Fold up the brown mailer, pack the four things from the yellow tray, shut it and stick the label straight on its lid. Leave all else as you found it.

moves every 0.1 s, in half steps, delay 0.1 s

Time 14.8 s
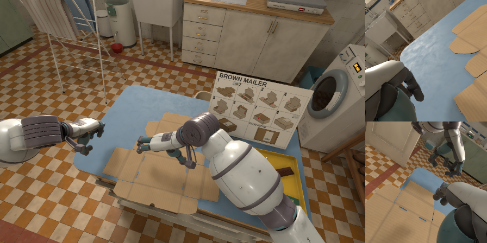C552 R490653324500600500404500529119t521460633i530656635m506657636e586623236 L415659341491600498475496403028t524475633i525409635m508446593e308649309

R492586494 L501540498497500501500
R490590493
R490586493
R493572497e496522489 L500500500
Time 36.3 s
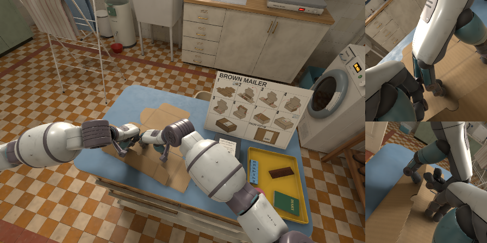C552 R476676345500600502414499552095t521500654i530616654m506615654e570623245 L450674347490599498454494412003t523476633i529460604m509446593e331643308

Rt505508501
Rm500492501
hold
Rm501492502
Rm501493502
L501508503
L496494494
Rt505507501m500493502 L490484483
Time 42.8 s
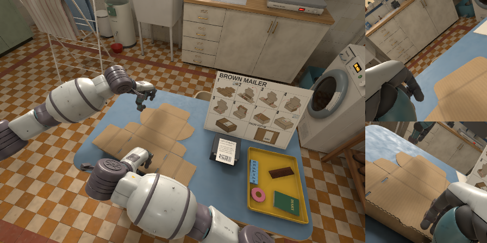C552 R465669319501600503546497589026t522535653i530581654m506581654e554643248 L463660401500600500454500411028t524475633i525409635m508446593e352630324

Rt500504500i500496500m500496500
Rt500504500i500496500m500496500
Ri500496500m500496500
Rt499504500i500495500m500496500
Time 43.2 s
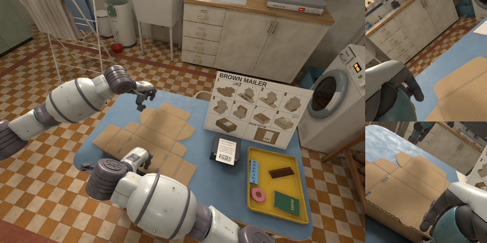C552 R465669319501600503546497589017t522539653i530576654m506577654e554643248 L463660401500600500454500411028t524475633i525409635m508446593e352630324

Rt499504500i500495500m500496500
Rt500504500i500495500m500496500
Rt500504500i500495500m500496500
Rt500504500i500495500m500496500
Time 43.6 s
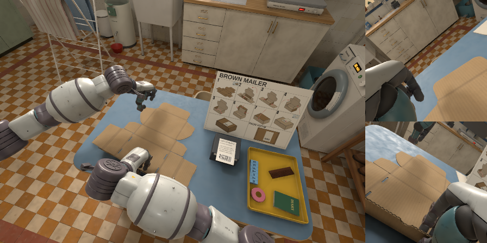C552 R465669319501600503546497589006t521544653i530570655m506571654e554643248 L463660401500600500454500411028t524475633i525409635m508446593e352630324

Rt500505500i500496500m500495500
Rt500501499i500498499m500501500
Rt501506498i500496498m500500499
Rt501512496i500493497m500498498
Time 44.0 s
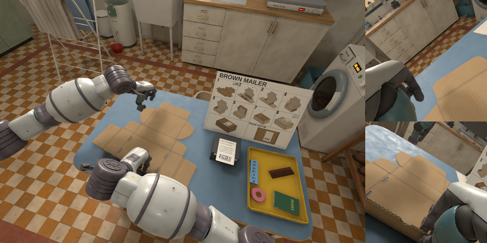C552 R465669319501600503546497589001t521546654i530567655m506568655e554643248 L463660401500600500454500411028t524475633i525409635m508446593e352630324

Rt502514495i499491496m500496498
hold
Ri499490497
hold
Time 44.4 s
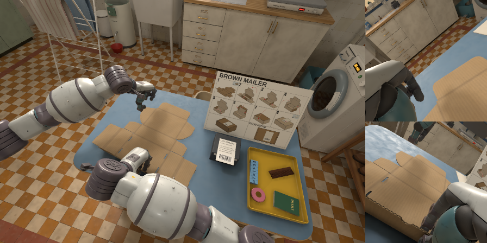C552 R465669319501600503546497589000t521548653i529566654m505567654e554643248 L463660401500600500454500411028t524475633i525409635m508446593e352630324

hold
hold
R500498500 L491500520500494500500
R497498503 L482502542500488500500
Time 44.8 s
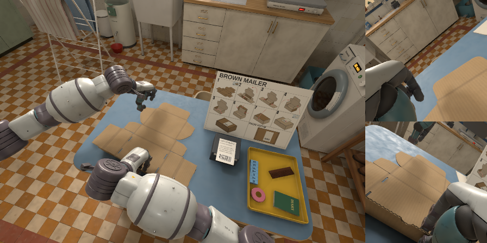C552 R465669319501600503546497589000t521547653i529566655m505567653e554643248 L463660401500600500454500411028t524475633i525409635m508446593e352630324

R482498521500492500500 L475502559500482500500
R466500542500482500500 L470504563500480500500
R457500553500476500500 L470502563500482500500
R455500554500476500500e481488540 L472502560502484501500
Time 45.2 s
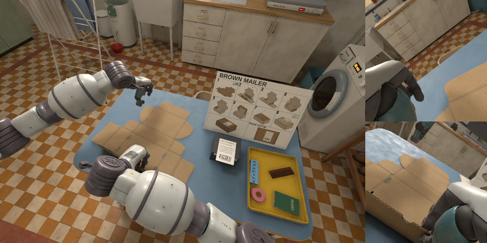C552 R461669323501600503541497591000t521547653i529566655m505566653e552643251 L459660412500600499464499407028t524475633i525409635m508446593e354628325

R457498549500480500500e481488538 L477502549503486499500
R465498541499482502500t501513496i500490496m501500501e485490530 L481502538503488499500
R479500524 L489502521502492501500
hold
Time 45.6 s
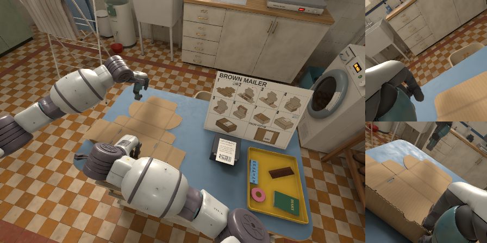C552 R453669333501600502527497596000t522547653i529566655m506566653e548640259 L454661423501600499474499404028t524475633i525409635m508446593e357626327

R500498500502498501500
hold
L500500500
hold
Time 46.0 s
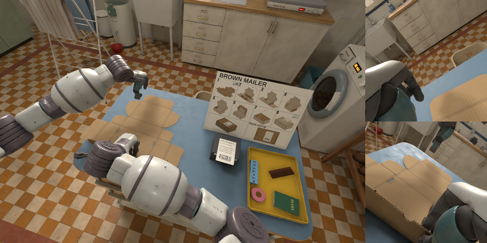C552 R452668335501600503526497597000t522547653i530566655m506566654e548640260 L453661423500600500475500403028t524475633i525409635m508446593e357626327

L499500502
hold
hold
hold
Rt500506498i500495498 L503504503
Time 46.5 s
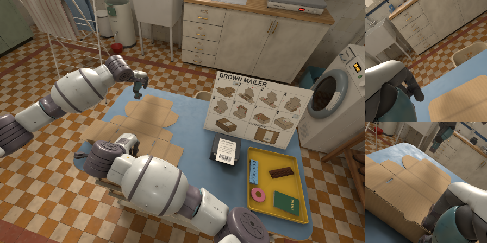C552 R452668335500600503525497597000t522547653i530566655m506566654e548640259 L453661424500600500475500403028t524475633i525409635m508446593e357626327

Rt500499500i500499500 L506508507500502500500
Ri500501500m500501500 L509512510
L510512513500502500500
Rt500500499i500501500m500502500 L510514513500502500500
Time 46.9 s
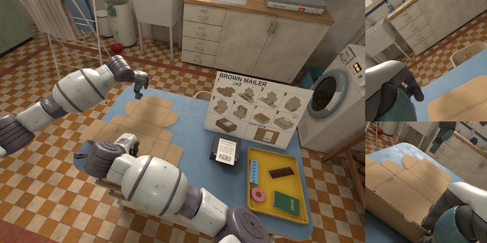C552 R452668335500600503525497597001t522545653i530567655m506566654e548640259 L454662425500600500474500403028t524475633i525409635m508446593e359626327

R500494500t500499500i500501500m500502500 L510514513
R500464500t500495500i500506500m500506500 L512516514500502500500
R503430508500494500500t500490500i500512500m500509500e504470526 L513514514500504500500
R514424532498472499500t500489500i500513499m500512500e531446520 L512516514
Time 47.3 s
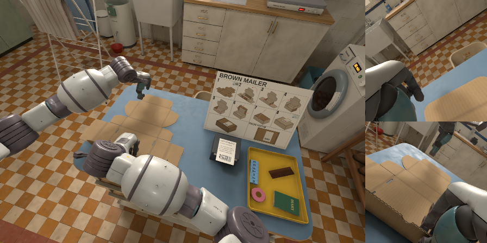C552 R452666334500600503525497597006t522543653i530570655m506570654e547640260 L456665428500600499473499404028t524475633i525409635m508446593e363626328

R528440560496448500500t500489500i500511499m500512500e555430504 L511516516501504498500
R538470579496430500500t500490501i500510500m499512501e564430488 L513518514
R541492586497424503500t500489500i500510500m499511500 L513516514502502501500
R537510575497422503500t500489500i500510500m500511500 L512516512502502501500
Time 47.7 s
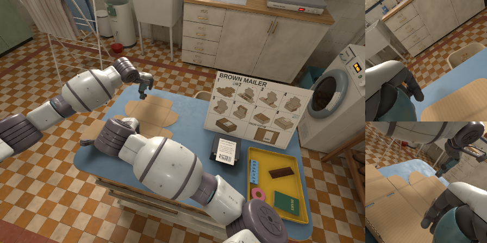C552 R455654342501600501501499600032t522531653i530583654m506583654e556627263 L458668430500600499471499404028t524475633i525409635m508446593e366625328

R530518561498422504500t500489500i500510500m500511500 L508514512500502500500
R520530544498422504500t500489500i500511500m500511500 L508514512
R513542530498422504500t500489500i500511500m500510500 L508512512500502500500
R508554521500422504500t500489500i500511500m500510500 L509512510500504500500
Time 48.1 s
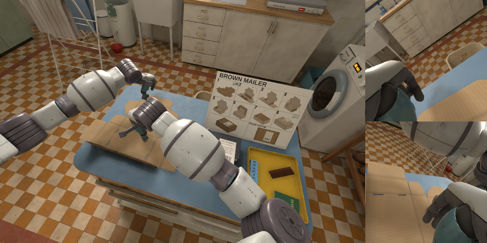C552 R462657357501600499442502581062t521516653i530598655m506599654e562619262 L461671433500600499469499405028t524475633i525409635m508446593e370625329

R506566516500428504500t500488500i500511500m500511500 L509510510
R504578511499450502500t500489500i500510500m500511500 L509510510
R502584505499472502500t500493500 L508508508
R500574500t500498500 L506508507502502501500
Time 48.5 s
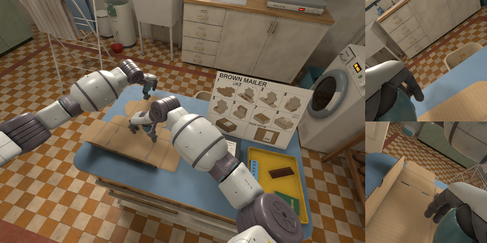C552 R464669361501600500411501545091t521501653i530613655m506613654e558621265 L463674436500600499467499405028t524475633i525409635m508446593e374624329

R500554500500498500500e493516495 L506506507
R503538497
Ri500501500m500501502
Rt501502500m500502502
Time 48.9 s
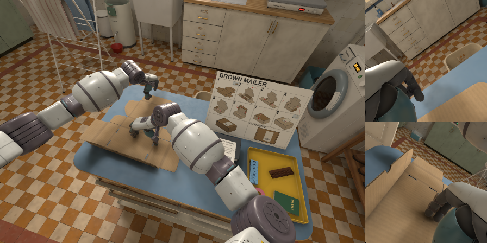C552 R463676361499600501408499540097t521499653i530616654m506615653e556623265 L464674436500600500467500406028t524475633i525409635m508446593e376624329

L501506507
hold
Ri500502500 L500506504
Rt501503501m500503502 L498524506
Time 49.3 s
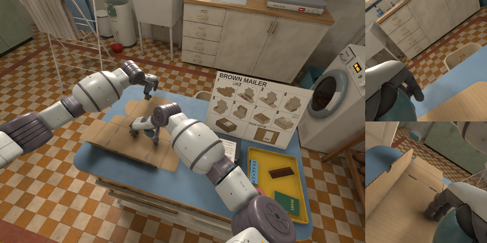C552 R463676361499600501408499540097t521498653i530615655m506615653e557624264 L464675437500600500467500406028t524475633i525409635m508446593e376624329

L495542507e499508497
Rt501504501m500503503 L495548507
L497538507
Rm499504503 L498524506
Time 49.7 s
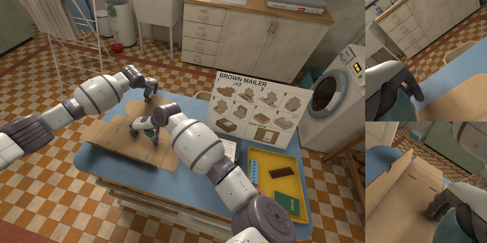C552 R463676361499600501408499540097t521498653i530617655m506615654e557624265 L463682437500600500467500406028t524475633i525409635m508446593e376625328

Ri500499500
Rt502504501
Rt502504501m499505502
Rt502505501
L498512499
L496512494t501501501
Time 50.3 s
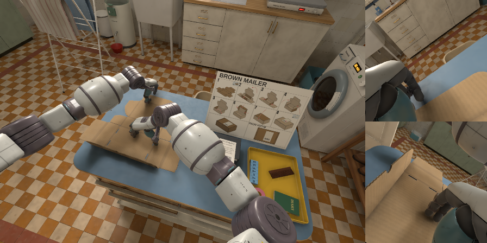C552 R463676361499600502408498540097t521499653i530616655m506615654e557624264 L463682437500600500467500406028t524475632i525409635m508446593e376626328

Rt502505500 L495512491t501501502
Rm499506502 L493512491
L495512491t500503502
L495512491
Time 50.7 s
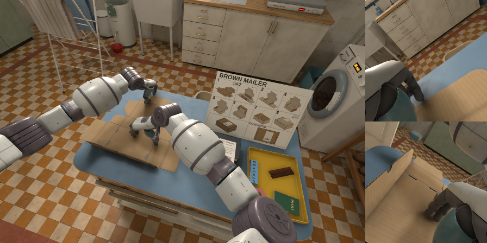C552 R463676361499600502408498540097t521499653i530616655m506616654e557624264 L462682435500600500467500406026t525473633i525409635m508446593e374627327

Rt502505501 Lt500505502
L498514499
hold
Rm499506502 Lt500504501i501503499
Li501504499
L496514498501500498500
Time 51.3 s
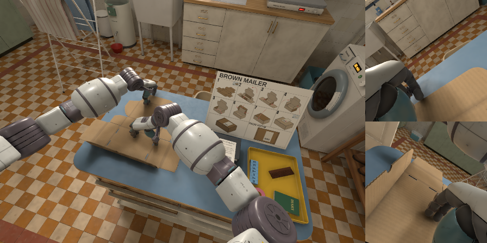C552 R464676361499600502408498540096t521499653i530616655m506616654e557624264 L461682433500600500466500406028t525475633i524406636m508446593e372628327

Rt502506501 L495514496503500497500t499501501
L496512494513500495500t499498500i500505499m500500497
L495508496523500492500t500496500i501507498m500501496
Rm499507501 L495506496528500490500i501508498m500500496
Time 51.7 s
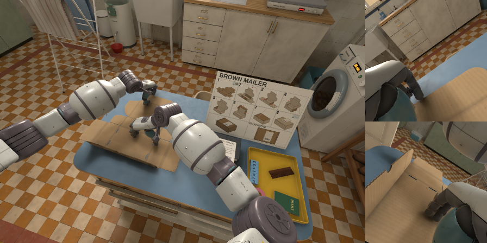C552 R464676361499600502408498540096t521499653i530616655m506616655e557624264 L461682433502600504467505406029t524474633i524405636m509446592e369630326

L496504498531500489500t500498500i501508498m500500496
L495500496531500489500t500500501i500507498m500500496e454536469
Rt502505501m498506502 L496498494531500489500i500506498m500500496
L494494493526500491500t500505501i500498501m500500507
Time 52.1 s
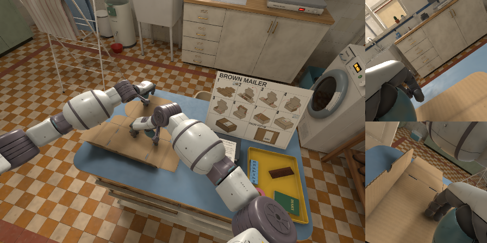C552 R464676361499600501408499540096t521500653i530616655m506617654e557624264 L461679432509596527468528410023t524471633i525411635m509446585e360637321

L495494491518500495500i500498501
L495494496t500506500i500498500
L499494502501500498500t500502500
Rm499507502 L506488520485500504500t500499500
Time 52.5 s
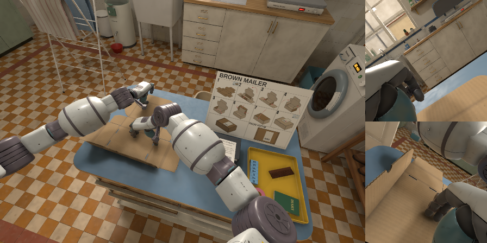C552 R464676361499600502408498540096t521499653i530616655m506616654e557624264 L460676431513592536469538413029t524477633i525409635m509446593e355642316

L513488536467500510500
Rt503506501 L516498544454500515500
L516516539449500517500
Rm498508501 L511524531449500517500
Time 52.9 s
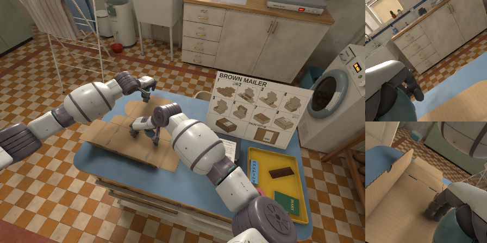C552 R464676361499600502408498540096t521500653i530616655m506616655e557624264 L462675436505599514467515407028t524475633i525408635m509446593e364632324

L506524520449500517500
L504520511453500517500
L505516504461500514500
L500514496474500510500
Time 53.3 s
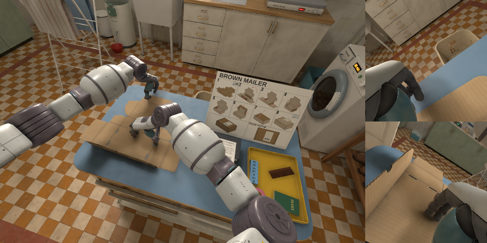C552 R464676361499600501408499540096t521500653i530616655m506616654e557623264 L463679437494598480467479408028t524475633i525408635m509446593e388615332

L494510489486500507500
L488508486
L488506488
L492508488503498499500
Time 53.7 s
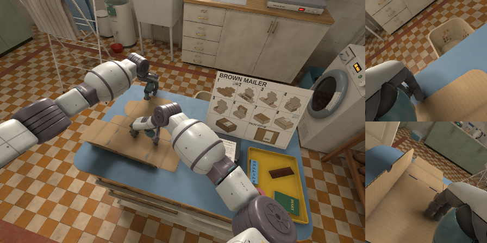C552 R464676361499600501408499540096t521500653i530616655m506617654e557623264 L462679434490595471468469410028t524475633i525408635m509446593e396610332

Rt502505501m498507502 L495508487505498498500e444530498
L496508489518500495500
L493506495533500490500
Rt502504500 L493506497547500483500
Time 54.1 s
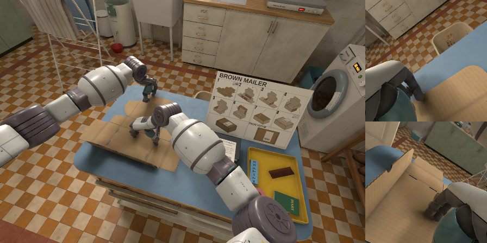C552 R464676361499600501408499540096t521500654i530616655m506617654e557623264 L461679431492598481468479408028t524475633i525408635m509446593e384617332

L493506495557500479500
L495508491560500478500
L497506492557502479500
L498498490542502483500
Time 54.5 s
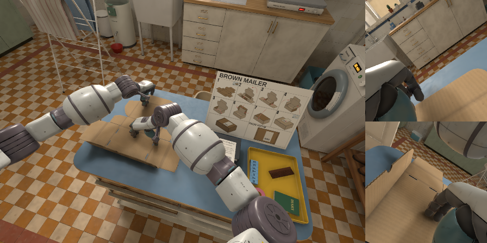C552 R464676361499600502408498540096t521500653i530616655m506616654e557624264 L460679430506598520468521408028t524475633i525408635m509446593e361633324

L497490488524502489500
L496490494511500494500
hold
hold
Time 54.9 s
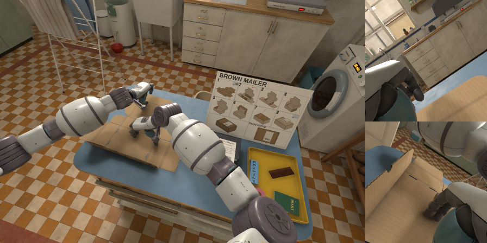C552 R464676361499600502408498540096t521500653i530616655m506616654e557624264 L460676428513593535469538413028t524475633i525408635m509446593e353641317

hold
L500506504
Rt503505501
hold
L501510507
Rm499508502
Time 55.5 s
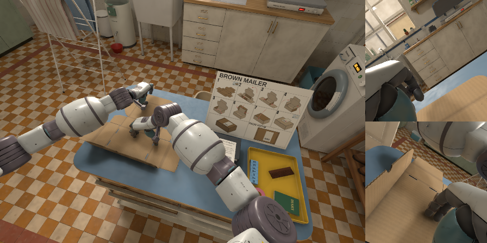C552 R464676361499600502408498540096t521500653i530616655m506616654e557624264 L460676428513593535469538413028t524475633i525408635m509446593e352641316

L501510507
hold
hold
L504494517488500503500
Rt502505501 L509486530474500509500e531446544
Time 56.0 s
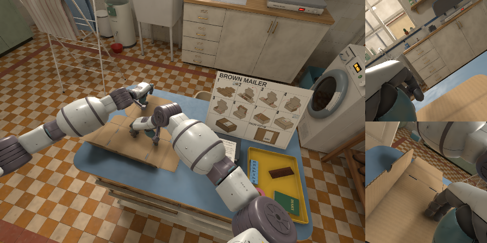C552 R464676361499600502408498540096t522500653i530616655m506616655e557624264 L460677429513593535469538413028t524475633i525408635m509446593e353641316

L515486541464500513500
L517502542459500515500
L515506541462500512500
Rm498508501 L512506533469500511500
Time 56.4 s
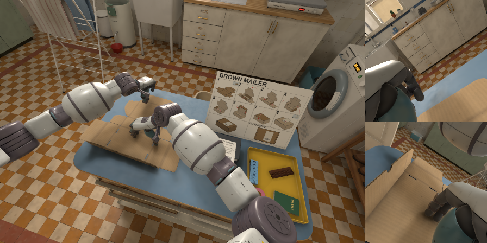C552 R464676361499600502408498540096t521500653i530616655m506616655e557624264 L461675434505599514467515407028t524475633i525408635m509446593e364629326

L506506520482500507500
hold
Rt502504501
hold
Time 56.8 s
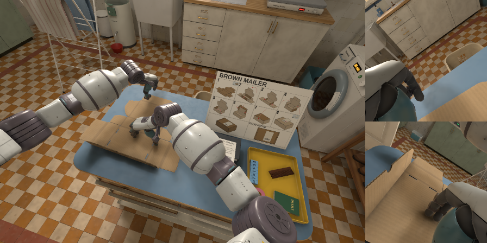C552 R464676361499600501408499540096t521500653i530616655m506617654e557624264 L463675438500600500467500406028t524475633i525408635m509446593e375622330

hold
hold
L501508507
hold
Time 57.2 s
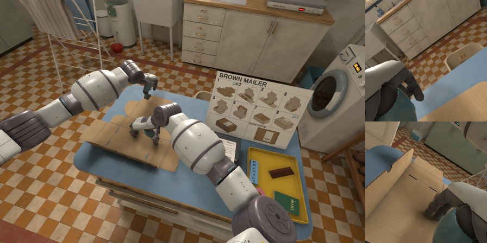C552 R464676361499600501408499540096t521500654i530616655m506616654e557624264 L463675438500600500467500406028t524475633i525408635m509446593e375622330

hold
hold
L501528503
L501548503
Rt502503500m498508502 L502554501
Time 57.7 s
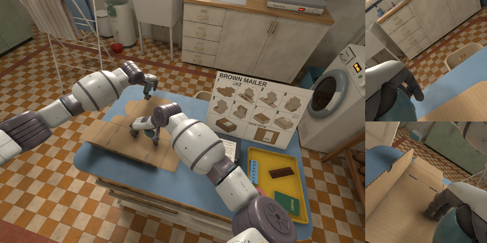C552 R464676361499600501408499540096t521500654i530616655m506616654e557624264 L463676438500600500467500406028t524475633i525408635m509446593e375622330

L503540503
L503524503
hold
hold
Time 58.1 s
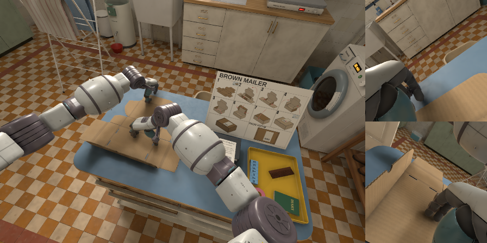C552 R464676361499600502408498540096t521500653i530616655m505617655e557624264 L463682437500600500467500406027t524474632i525408635m509446593e377624329

L500518504t501501501
R501506507500500500500 L501508507t501502501
Lt501502502
Rt502502500 L500508504500500500500
Rm501497499
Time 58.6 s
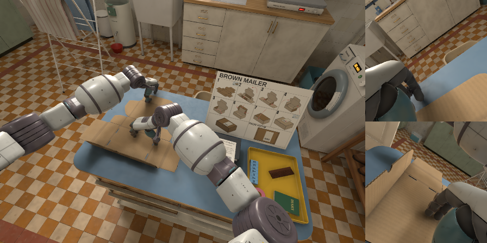C552 R464676361498600503408497539098t523501653i530616655m504622656e557624264 L463682438500600500467500406028t524475633i525408635m509446593e377624329

Rm501496499
Rt499501500m502494499 L500510500
R500510500m501494499 L501512498
R502524496496502498500m501495499 L500514491
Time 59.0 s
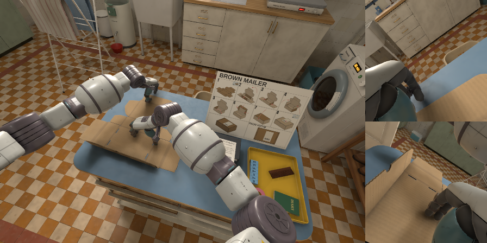C552 R464676362499600502408498540097t523501653i530616655m505620655e557624264 L463682438500600500467500406028t525475633i525408635m509446593e377624329

R502538494494502498500t499501501m500496499 L496518483t500501501
R502542494494502498500t499501501 L495518482
Rt499501501 L496518485
Rm501496501 L496518489t500504502
